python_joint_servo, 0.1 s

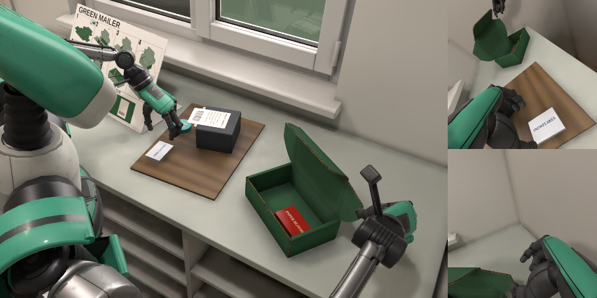R joints 117 64 -114 94 106 -24 49, 644 -216 970, 14 71 -69, 98 -19 0, 24, tips 15 19 124, 15 74 126, 6 43 74, -10 40 66, -21 39 59. L joints 85 108 -87 129 111 -47 -42, 361 326 862, 0 -1 -100, -62 78 0, 62, tips 15 -8 124, 23 -85 125, 6 -85 125, -10 -40 66, -21 -39 59. Torso joints 198. Base. Camera 136 -596 1618, 31 68 -66, 91 -41 1
right.servo_j([2.048, 1.109, -1.998, 1.639, 1.851, -0.423, 0.854])
right.gripper.move(0.024)
right.move_thumb(0.015, 0.019, 0.124)
right.move_index(0.015, 0.074, 0.126)
right.move_middle(0.006, 0.043, 0.074)
right.move_ring(-0.010, 0.040, 0.066)
right.move_little(-0.021, 0.039, 0.059)
left.servo_j([1.477, 1.893, -1.526, 2.255, 1.937, -0.820, -0.740])
left.gripper.move(0.062)
left.move_thumb(0.015, -0.008, 0.124)
left.move_index(0.023, -0.085, 0.125)
left.move_middle(0.006, -0.085, 0.125)
left.move_ring(-0.010, -0.040, 0.066)
left.move_little(-0.021, -0.039, 0.059)
torso.move(0.198)
base.move(0.000, 0.000, 0.000)

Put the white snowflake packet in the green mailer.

right.servo_j([2.046, 1.108, -1.997, 1.637, 1.852, -0.423, 0.853])
right.move_thumb(0.015, 0.020, 0.124)
left.servo_j([1.464, 1.895, -1.543, 2.262, 1.926, -0.797, -0.749])
left.move_middle(0.006, -0.086, 0.125)
left.move_little(-0.021, -0.039, 0.060)
